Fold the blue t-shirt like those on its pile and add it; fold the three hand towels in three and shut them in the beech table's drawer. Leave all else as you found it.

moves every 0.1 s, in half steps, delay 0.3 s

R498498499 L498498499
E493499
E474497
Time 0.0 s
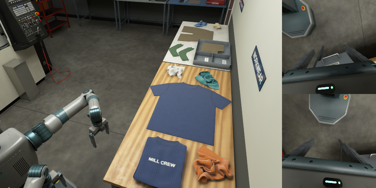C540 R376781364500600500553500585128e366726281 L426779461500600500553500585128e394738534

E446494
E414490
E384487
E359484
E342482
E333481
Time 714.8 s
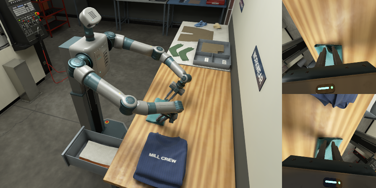C540 R532772499458585533415451518022e479692460 L554772560447585499579548463024e534689621

R527490491494502489505 L527490491498498488503
R525488494491502486500 L525488492499498484500
R521486495490504482503 L520484491499496479503e507478508
R520484495487504481500 L520482491499496477500e508470516
R518482496487504481500 L516480492499496477500e508472516
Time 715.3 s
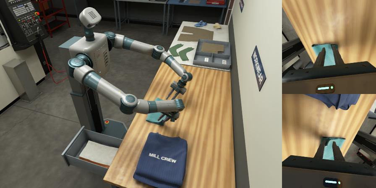C540 R537770498464588530412457521031e480689459 L559770558453588498583543463031e535687621

R516482497489502485500 L514482491497496480500
R515482499491502486500 L510484492499498484500
R510486499494502489500 L507488496498498488500
R504490501496502493500 L505490496
hold
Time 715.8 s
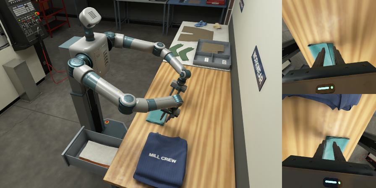C540 R542767497477595522408472526034e478685455 L564767555469595496589528465034e537681626

R498496501
hold
hold
R497498503499500498500 L494498502501500497500
R493498504 L490498501501500496500
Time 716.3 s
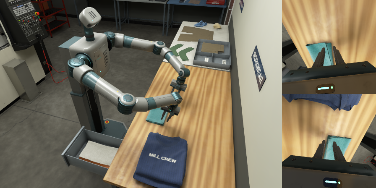C540 R543765496481596520407476528034e477684453 L565766555472596495591524465034e537680627

R489500510496500495500 L484498501502500493500
R484500514494500494500 L479498501501498491500
R481502517491500492500 L473500501502498489500
R477502520490502491500 L468502500502498487500
R477504520488502489500 L464504500503498484500
R476504523488502489500 L465506501503498484500
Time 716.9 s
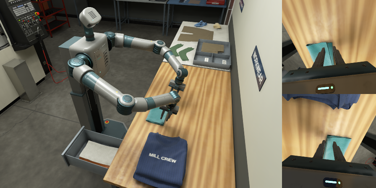C540 R542766498484597518406479528034e476683452 L562766555476597496592521466034e537679629

R477506520488502489500 L466506501503498484500
R479508520490500489500 L470506500503500484500
R479512518490500491500e499498498 L471510501502500487500
R481516517493500492500 L473516501502500487500e500500500
R481522517491500492500 L473522501502500489500e499502498
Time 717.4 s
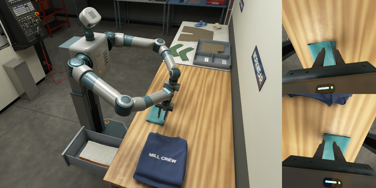C540 R538767502492599509406489531034e474683449 L556767555488599498594511468034e537677634

R482526515491500492500 L475528500502500489500
R484530514492500494500 L477530500501500491500
R487528511494500494500 L482528502502500493500
R490522508 L488522502
R493514504497500497500 L492514501501500496500
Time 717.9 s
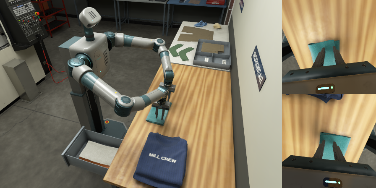C540 R534772506498600503405497532034e474683448 L551772555497600499595503468034e537677635

R494506502
hold
hold
hold
R498500501 L498500501
